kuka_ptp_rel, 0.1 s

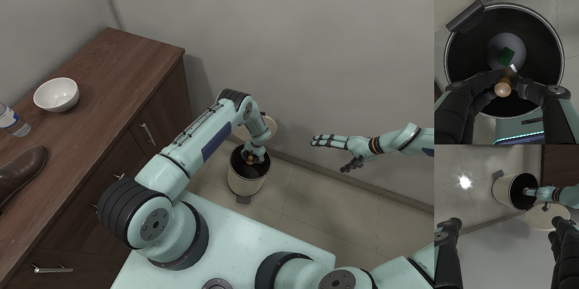R joints 29 48 15 101 -15 33 -102, 598 -250 687, 10 44 -89, 18 87 45, 152, tips 0 -92 177, 15 90 178, -15 91 178. L joints -8 96 -8 65 -37 29 108, 609 60 383, 0 0 -100, -20 -98 0, 11, tips 0 17 175, 15 -14 177, -15 -19 178. Torso joints 418. Camera 32 26 1488, 46 20 -87, 40 -92 0

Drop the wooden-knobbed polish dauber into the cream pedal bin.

L: PTP_REL {A1 -0.69, A2 -1.93, A3 -0.15, A4 2.26, A5 0.30, A6 -0.25, A7 0.31}
L: GRIP(35.7)
L: SET_thumb({thumb_x 0.0, thumb_y 4.7, thumb_z 0.2})
L: SET_index({index_x 0.0, index_y -4.4, index_z 0.5})
L: SET_middle({middle_x 0.0, middle_y -3.9, middle_z 0.0})
